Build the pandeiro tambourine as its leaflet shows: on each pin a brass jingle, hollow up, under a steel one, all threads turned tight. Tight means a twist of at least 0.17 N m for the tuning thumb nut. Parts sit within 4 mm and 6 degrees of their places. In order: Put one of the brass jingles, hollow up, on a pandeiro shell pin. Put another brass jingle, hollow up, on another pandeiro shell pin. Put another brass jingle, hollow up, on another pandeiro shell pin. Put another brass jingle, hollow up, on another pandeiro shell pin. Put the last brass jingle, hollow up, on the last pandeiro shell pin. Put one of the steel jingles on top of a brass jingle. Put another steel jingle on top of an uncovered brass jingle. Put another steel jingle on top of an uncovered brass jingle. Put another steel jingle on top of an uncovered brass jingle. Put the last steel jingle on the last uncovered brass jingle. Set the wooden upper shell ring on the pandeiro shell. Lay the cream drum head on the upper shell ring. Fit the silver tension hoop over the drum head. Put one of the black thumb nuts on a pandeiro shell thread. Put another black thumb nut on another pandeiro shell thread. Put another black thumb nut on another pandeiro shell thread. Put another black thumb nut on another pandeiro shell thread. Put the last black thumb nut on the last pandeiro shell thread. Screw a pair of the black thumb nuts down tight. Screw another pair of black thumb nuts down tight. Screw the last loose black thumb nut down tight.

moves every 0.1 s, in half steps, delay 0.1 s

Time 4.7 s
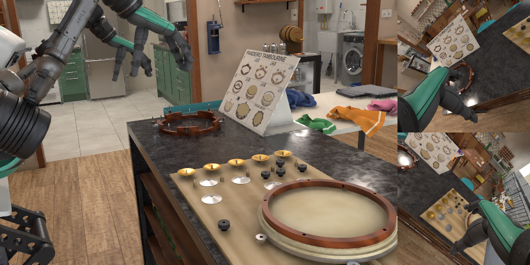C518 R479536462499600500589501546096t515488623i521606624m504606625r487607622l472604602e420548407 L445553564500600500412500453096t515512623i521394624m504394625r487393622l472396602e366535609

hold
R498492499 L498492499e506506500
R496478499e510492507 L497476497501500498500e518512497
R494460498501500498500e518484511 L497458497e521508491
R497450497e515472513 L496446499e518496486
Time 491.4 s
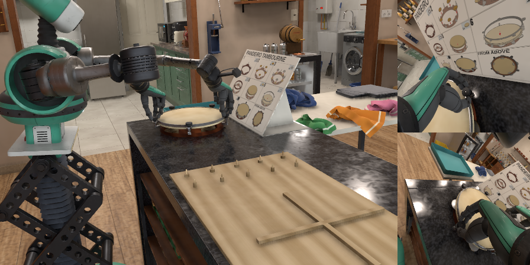C518 R452601606502600503557497582016t515531624i523561625m506564625r490543556l478542551e461538504 L522600606501600503456503410023t515472624i524435626m507434626r490460566l478461559e440548630

L498500499500518500500t501493498i499502499m499503498r500500497l501500497
L499500502500536500500t501488497i499505498m500506497
L499500502500564500500m500505498r500500497l501500497
L499498502500590500500t500491498i499506499m500506499r500500497l501500497e474494602
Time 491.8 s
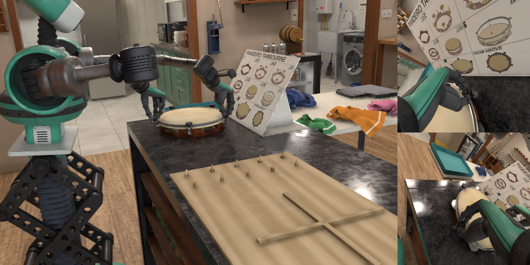C518 R452601606502600503557496582016t515531624i523561625m506564625r490543556l478542551e461538504 L522600606502600503439503421017t516468623i523436625m506435624r490460563l479461557e439548636

L497498501498600499500m500506499
L497500501498602499500t500490497i500505499r500500497l500500498
L499500502498604499500t500489497i500506499m500507498r500499497l500500498e467506573
L499500502498602499500
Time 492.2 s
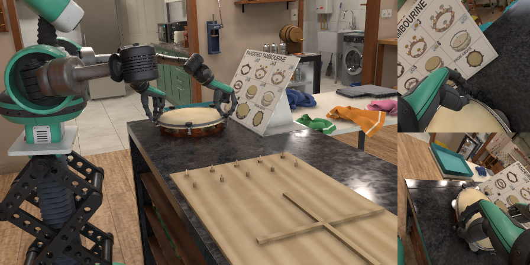C518 R452601606502600503557497582016t515531624i523561625m506564625r490543556l478542551e461538504 L522600606503600501402503482017t516468623i523437625m506436625r490460560l479461554e433548656

L499500502498594499500e482508533
L501500503498588499500t500489497r500499498l500499499
L502500501498584499500
L502500501498582499500
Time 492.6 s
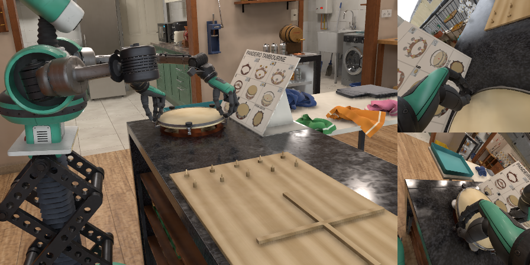C518 R452601606502600503557497582016t515531624i523561625m506564625r490543556l478542551e461538504 L522600607503600499413503549016t516468624i524438625m506436625r490459557l479460552e429550664

L502500501498580499500i499505498r499499499l500499499
L504500502498572499500
L504500502500562500500
L502500501501556498500m500505498r500498499l500499499
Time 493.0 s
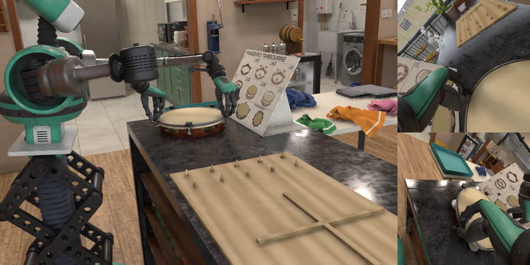C518 R452601606502600503557497582016t515531624i523561625m506564625r490543556l478542551e461538504 L523600607501600496452504588016t517469624i524438625m506437625r490458556l478459551e432555656

L502500501501546498500
L500500500502526501500t498488497
L500500500502508501500
hold
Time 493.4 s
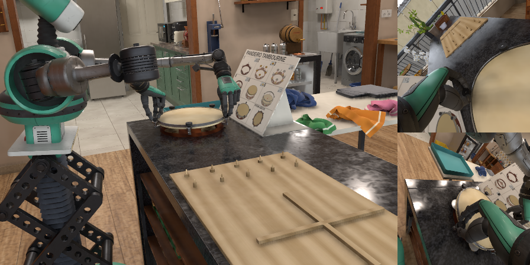C518 R452601606502600503557497582016t515531624i523561625m506564625r490543556l478542551e461538504 L522600607501600496477504597016t517468624i524437625m506437625r490457556l478458550e438553642

hold
L500496500t498493498i500503499m500503499
L500494500500498500500t500499500i500501500m500501500
L500494500500484500500t500501500i500499500m500499500
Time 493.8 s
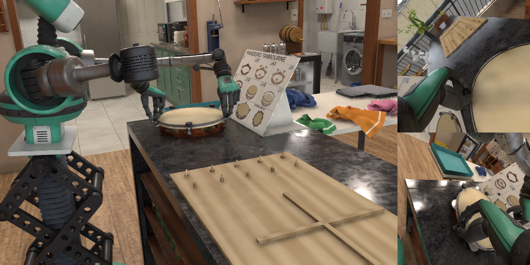C518 R452601606502600503557497582016t515531624i523561625m506564625r490543556l478542551e461538504 L522600607501600496477504597017t517468624i524437625m506436625r490457556l478458550e438553641

L500496500500464500500t500502500i500499500e478506568
L499498502500440500500t500502500i500498500m500498500
L496498500500422500500t500502500i500497500m500497500
L495500497498414499500t499506500i499493500m500494500r500502502l500501502
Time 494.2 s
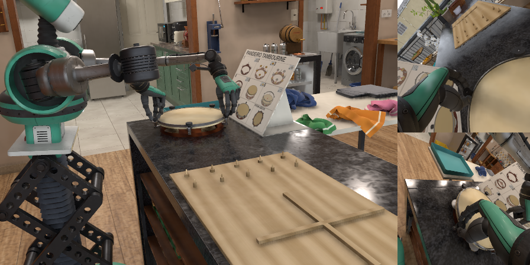C518 R452601606502600503557497582016t515531624i523561625m506564625r490543556l478542551e461538503 L523600607501600498446503584022t517471624i524435625m506434626r490457556l478458550e434554653

L497498496498416499500t499506500i499493500r500501504l500501503
L498500495497418501500t499505500i500496500m500496500r500502507l501502506
L498498495497414501500l501501503e500496500
L497498496500410500500t499501500r500500504
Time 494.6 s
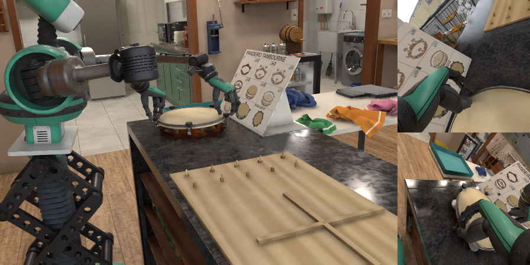C518 R452601606502600503557497582016t515531624i523561625m506564625r490543556l478542551e461538503 L523600607503600499407503537034t516477624i524428625m506429625r490459561l478460555e429550664

L499498497500404500500r500500502l500500502
L502498496500398500500r500500502
L502500496502396501500
L501500498501396503500r500500502l500500502
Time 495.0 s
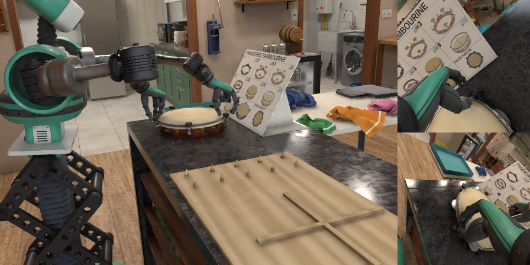C518 R452601606502600503557497582016t515531624i523561625m506564625r490543556l478542551e461538504 L523599606504600500406504466035t515478624i524428625m506428625r490459564l478460557e432550657

L499500497501396503500r500501501e534494389
L497500496501400503500r500501501
L497498496504434502500l501500501
L495500497504472502500
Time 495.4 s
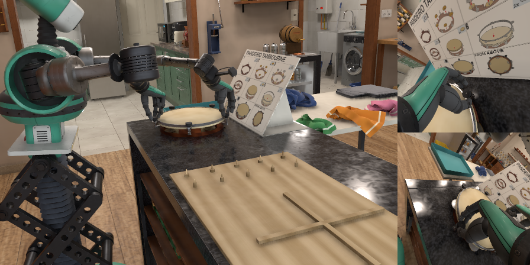C518 R452601606502600503557497582016t515531624i523561625m506564625r490543556l478542551e461538504 L523599606503600502451503413035t515478624i524428625m506428625r490460566l478460559e439549635

Ll501501501
L497500501499500502500
hold
Lt500498500i500502500m500503500
